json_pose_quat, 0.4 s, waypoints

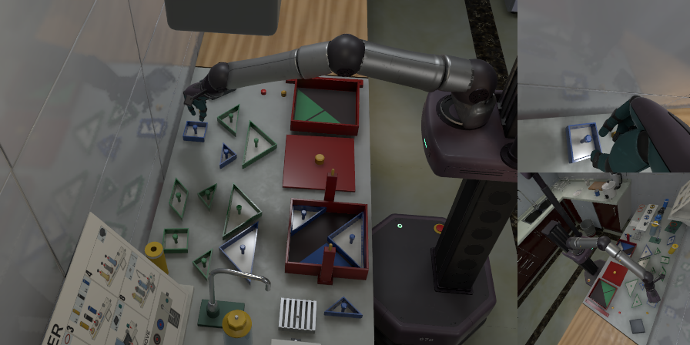R 808 -67 109, -1 0 -100, 77 -64 0, 11, tips 15 29 124, 15 65 126, 6 44 74, -10 40 66, -21 39 60. Base. Camera 488 1201 1363, 7 -64 -76, -99 -10 0
{"arm": {"position": [0.808, -0.067, 0.109], "rotation": [0.001, -0.904, -0.427, 0.003], "gripper": 0.011, "thumb": [0.015, 0.029, 0.124], "index": [0.015, 0.065, 0.126], "middle": [0.006, 0.044, 0.074], "ring": [-0.010, 0.040, 0.066], "little": [-0.021, 0.039, 0.060]}, "base": [0.000, 0.000, 0.000]}

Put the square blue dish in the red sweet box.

{"arm": {"position": [0.826, -0.089, 0.077], "rotation": [-0.001, -0.904, -0.427, 0.000], "little": [-0.022, 0.039, 0.060]}, "base": [-0.001, 0.000, 0.000]}
